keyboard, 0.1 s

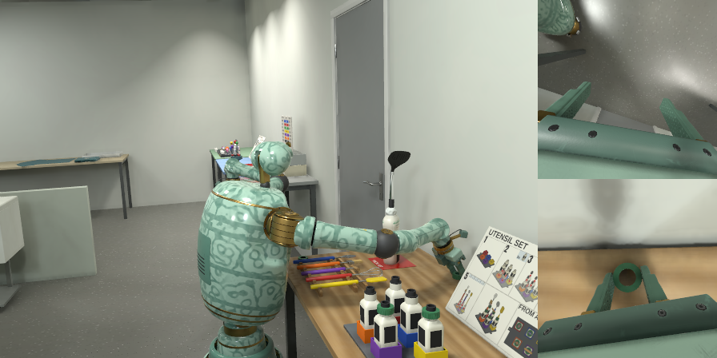R 671 672 1724, 47 86 19, 37 0 -93, 42. L -198 538 2410, 0 100 0, -35 0 94, 110. Base. Camera 1502, -1 16 99, 100 5 0

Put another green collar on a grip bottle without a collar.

R> a11 r10 s11 q1 x10
